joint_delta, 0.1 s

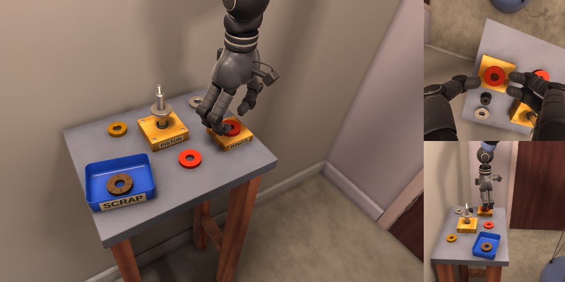R joints 117 28 -122 109 -65 17 77, 728 -127 50, -1 0 -100, 0 100 0, 48, tips 0 -36 159, 15 35 161, -15 35 160. Torso joints 598. Camera 428 280 476, 47 -54 -70, -72 -69 5

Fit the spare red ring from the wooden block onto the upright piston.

R490499496502508487502501t500500500i500500500m500500500
